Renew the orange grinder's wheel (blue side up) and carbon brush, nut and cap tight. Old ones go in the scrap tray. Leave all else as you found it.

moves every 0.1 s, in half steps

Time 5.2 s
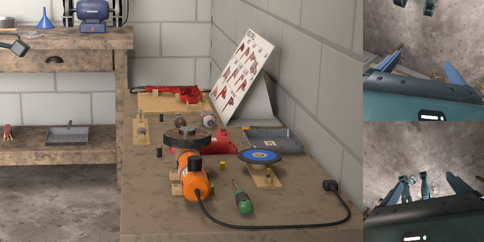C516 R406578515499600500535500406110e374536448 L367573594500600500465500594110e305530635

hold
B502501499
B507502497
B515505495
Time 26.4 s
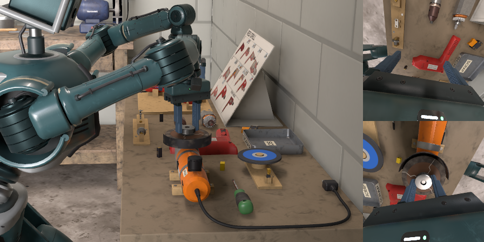C516 R503614628500600501416500445038e493556553 L501602689500600500600500506110e439570725

R499502502497390498500
R499502502498388499500
R497500501498388499500
R497500501498390499500
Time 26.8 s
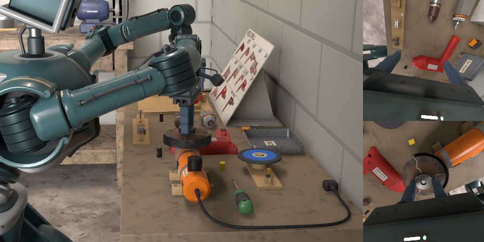C516 R503614628500600501484501401038e495560553 L501602689500600500600500506110e439570725

R497498501497390498500e502508504
R497496501497390498500
R497496501497388498500
R497494501497398498500
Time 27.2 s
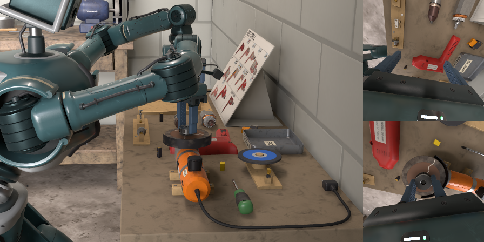C516 R503614628500600501563501423038e496563553 L502602689500600500600500506110e439570725

R498494499497438498500
hold
hold
hold
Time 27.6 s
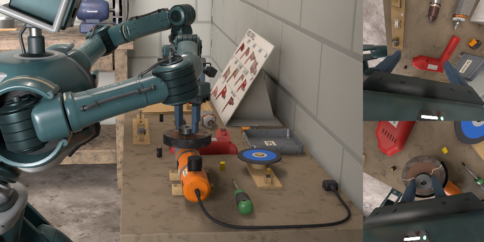C516 R503614629500600501582501443038e496564553 L501602689500600500600500506110e439570725

R498494499497502498516
R498494499498510499500
R499496502498548499500
R500502500500588500500
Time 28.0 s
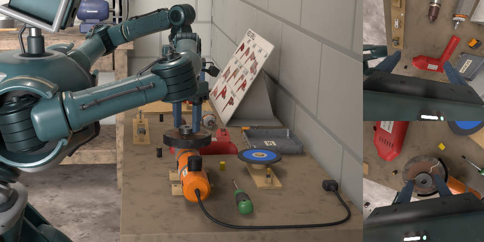C516 R503613629500600500565500424054e496563553 L501602689500600500600500506110e439570725

R500502500500608500500
R501500498502610501500e494480499
R500502500502610501500
R500502500502610501500
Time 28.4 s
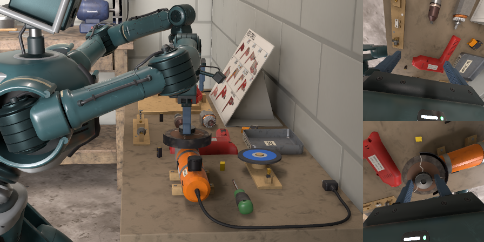C516 R503614628500600500487500401054e495560553 L501602689500600500600500506110e439570725

R500500500500608500500
R500500500501608498500
R500500500503610499500
R500500500502610501500e490476501
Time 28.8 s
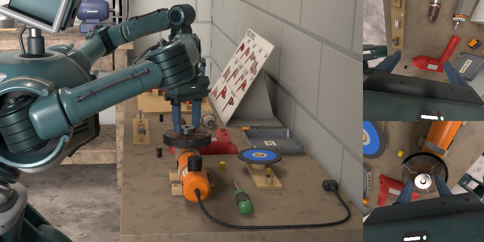C516 R503614628500600500418500442054e493556554 L501602689500600500600500506110e439570725

R500500500502610501500
R500500500503608499500
R501502498503608499500
R500500500502610501500
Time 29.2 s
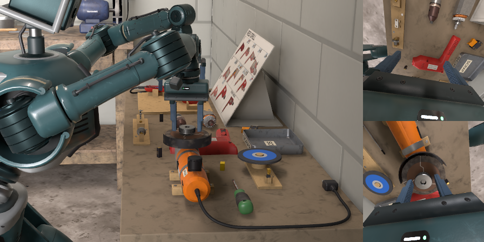C516 R503614628501600500401500511054e491551554 L501602689500600500600500506110e439570725

R500500500502608501500
R500500500502608501500e484472507
R500502500502610501500
R500500500500608500500
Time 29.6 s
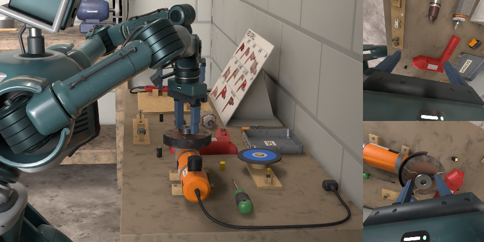C516 R503614628500600500451500587054e488546555 L501602689500600500600500506110e439570725

R500500500500608500500
R500500500503608499500
R500500500503610499500
R500500500502602501460
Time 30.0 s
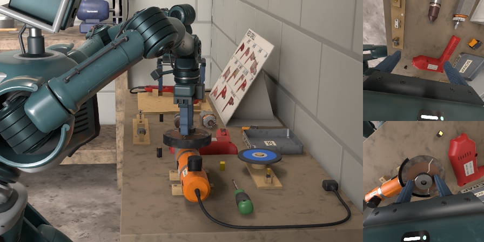C516 R503614628500600500530500595054e484541557 L501602689500600500600500506110e439570725

R500500500500564500460
R500500500500516500460
R500500500500460500460
R500500500500414500490
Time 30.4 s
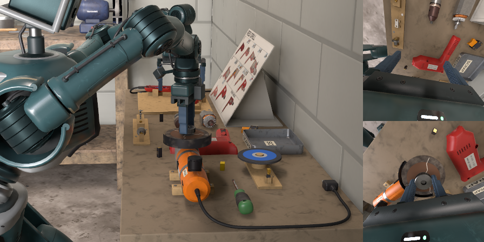C516 R503614628500600500526500596040e483540558 L501602689500600500600500506110e439570725

R500500500498394499490
R500500500498388499490e516522493
R500500500497390501500
R500500500497390501500
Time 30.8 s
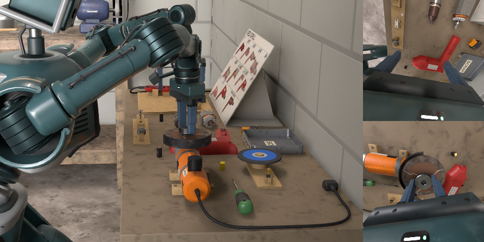C516 R503614628500600500445500584039e487545555 L501602689500600500600500506110e439570725

R500500500498390499500
R500502500498392499500
R499502502498392499500
R499502502498388499500
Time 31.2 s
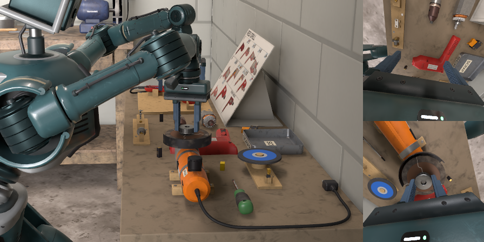C516 R503614628500600500401500516039e491551554 L501602689500600500600500506110e439570725

R499502502498390499500
R499502502498388499500
R499502502500388500500e507514497
R499502502500390500500
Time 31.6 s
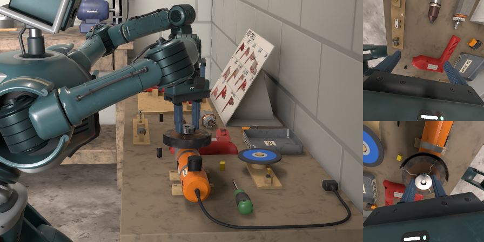C516 R503614628500600500422500437039e493555554 L501602689500600500600500506110e439570725

R499502502498392499500
R499502502498390499500
R497500501497388501500
R499498502497390501500
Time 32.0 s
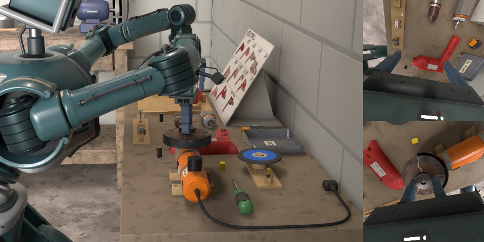C516 R503614628501600500494500400038e495559553 L501602689500600500600500506110e439570725

R499498502497392501500
R499496502497388501500
R499496502497388501500
R499494502497398498500
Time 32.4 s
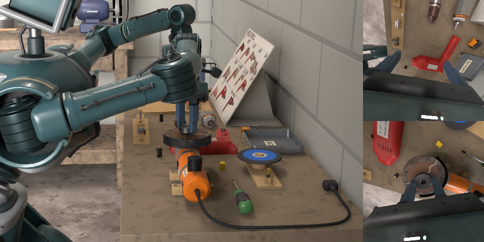C516 R503613628500600500570500429038e496563553 L501602689500600500600500506110e439570725

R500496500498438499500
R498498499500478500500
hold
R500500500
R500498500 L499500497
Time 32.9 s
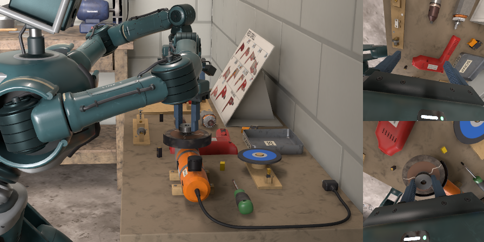C516 R503613628500600500582500443038e496564553 L501602689500600500600500506110e439570725

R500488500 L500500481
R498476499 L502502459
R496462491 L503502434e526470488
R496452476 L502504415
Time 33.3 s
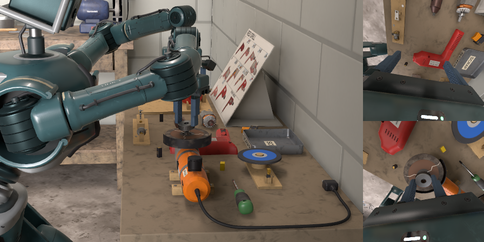C516 R503608628500600500582500443039e495562553 L502602680500600500600500506110e443567723

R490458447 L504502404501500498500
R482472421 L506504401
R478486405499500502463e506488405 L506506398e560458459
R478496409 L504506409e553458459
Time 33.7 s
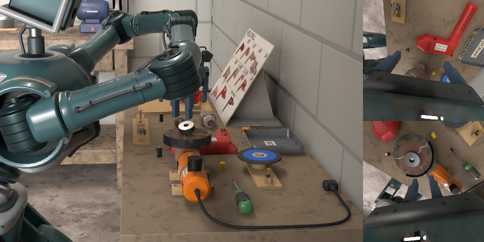C516 R499601612501600501582500443024e496558537 L502603658500600500600500506110e455558716

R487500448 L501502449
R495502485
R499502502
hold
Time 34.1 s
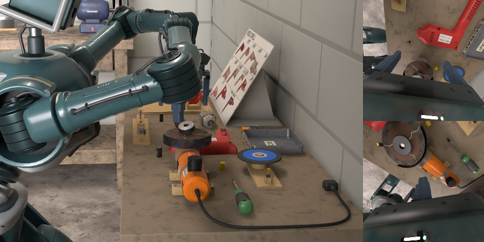C516 R497601605500600500582500443000e496558531 L502604652500600500600500506110e458555713

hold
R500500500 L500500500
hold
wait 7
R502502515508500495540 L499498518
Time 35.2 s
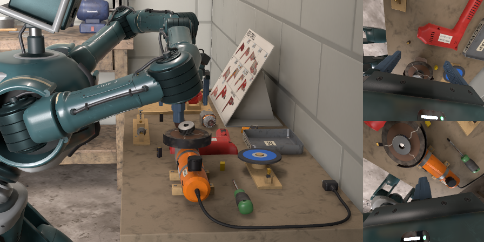C516 R498601605500600500582500443000e496558531 L502603652500600500600500506110e458555713

R505502534512500491540 L496498537
R507504551517500487540 L494496557
R509506562522500483540 L493496566
R509508562525500482540 L495496555
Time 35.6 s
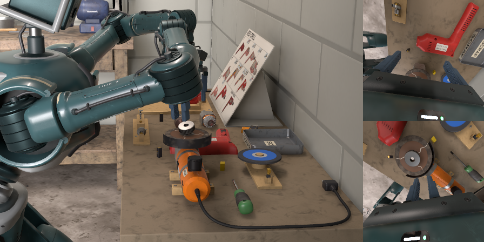C516 R499602614508599511582500442021e497559534 L501603661500600500600500506110e451560719

R509510559524498484500 L496496537
R511514544520498486500 L498498520
R508516529515500490500
R503512514
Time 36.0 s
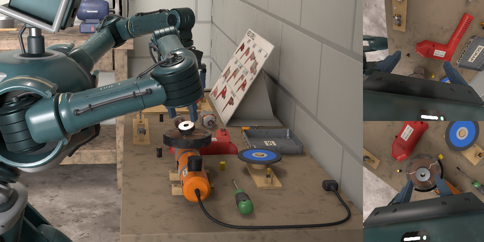C516 R501605625519595526582499443056e497561536 L501602668500600500600500506110e448563721

R502504504504500498500
R500502500501500498500
hold
R500500500
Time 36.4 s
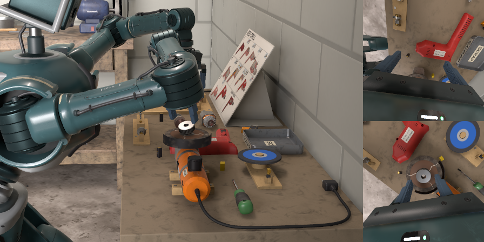C516 R501606626521594528582499443056e497562536 L501602668500600500600500506110e448563721

hold
R502502501500500500497
R504516505499500502500
R508530510
R507532511
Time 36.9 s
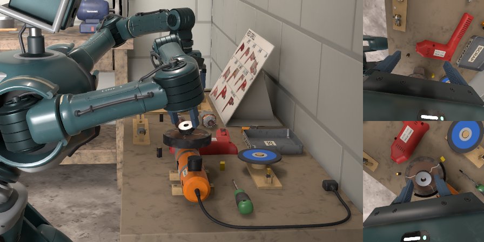C516 R502609627520594528582500443053e498563537 L501602668500600500600500506110e448563721

R505524508499500502500
R503514502
hold
hold
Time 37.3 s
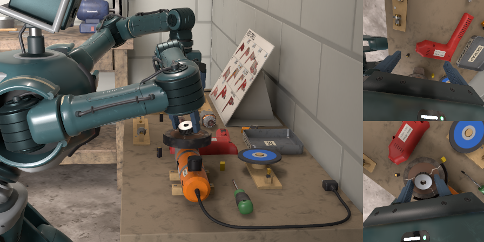C516 R503613628519594527582500443053e498565538 L501602668500600500600500506110e448563721

R500498500500500500460
R500498500500500500460
R499500502500500500460
R500500500500500500460
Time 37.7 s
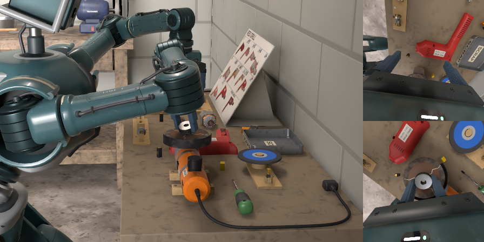C516 R503613628519594527582500443040e498565538 L501602668500600500600500506110e448563721

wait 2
R498490499
R498478496 L500500496
R494462487497500501500 L501500479
R491452473493500503500 L503502457e524476484
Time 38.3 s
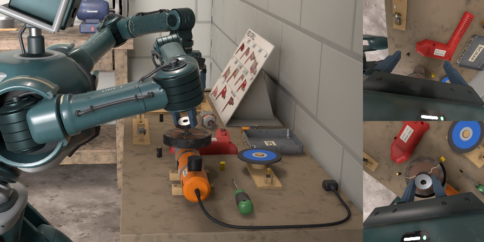C516 R502608627519595527582500443039e498563537 L501602666500600500600500506110e449562720

R486456450491500506500 L506504431e541464471
R482470426488500509500 L507506411e556460457
R480484409485500510500 L507510404e561462450
R478494400484500511500 L507512408500500500500e560466447
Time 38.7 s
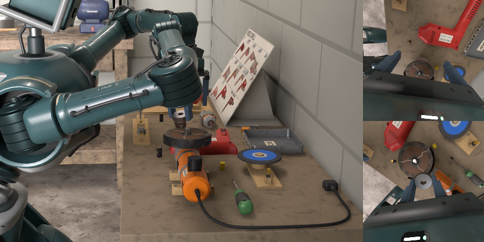C516 R499601612513597518582500443039e496559527 L502604648500600500600500506110e460554711

R477500395483500513500 L504514428e548476456
R477502395483500513500 L504514455
R477502395483500513500 L502510480
R476502397484500511500e475502429 L501504494
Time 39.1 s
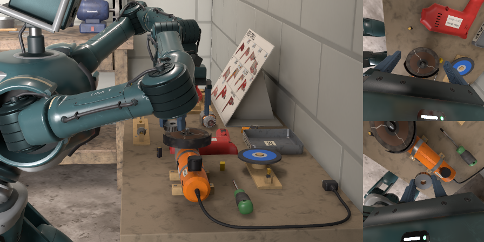C516 R494601589504600507582500443039e493560511 L502607637500600500600500506110e468550704

R479500403488500509500e469500428
R482500414492500505500
R487500433
R491500457497500501500
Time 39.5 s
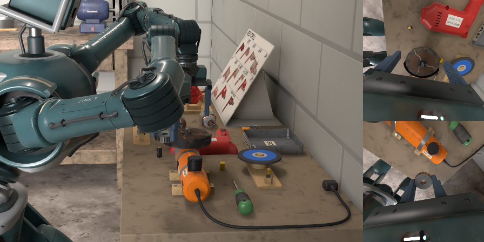C516 R490601570500600501582500443039e486561496 L502607637500600500600500506110e468550704

R496500479
hold
R500500500
hold
L500504500
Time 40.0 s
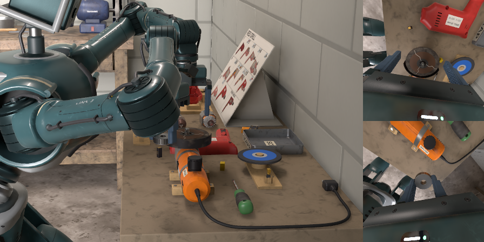C516 R489601568500600500582500443039e485562494 L502607637500600500600500506110e468550704

L505518499
L509536496
L507546497
L504544498
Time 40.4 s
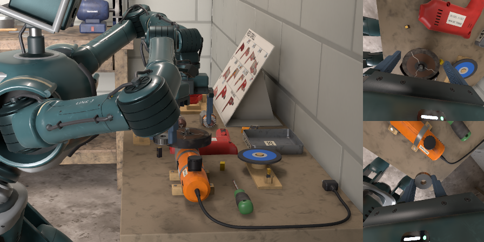C516 R489601568500600500582500443039e485562494 L504614636500600500600500506110e470553704

L501532494
L502520489
L501510491e506494490
L500504496
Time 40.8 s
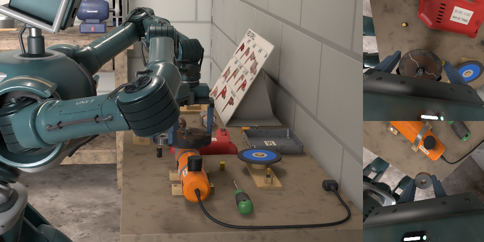C516 R489601568500600500582500443039e485562494 L504619635500600500600500506110e472554703

hold
hold
L500500500502500501460
L500500500502500501460
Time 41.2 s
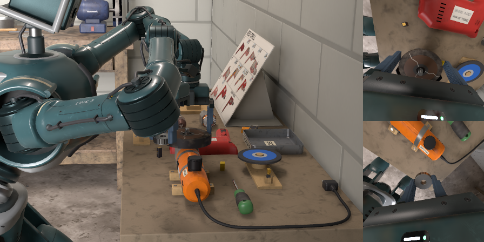C516 R489601568500600500582500443039e485562494 L504619635500600501600500505105e472554702

L500500500500500500460
L502500501500500500490
L500500500500500500490
L500500500500500500490
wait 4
L500488500
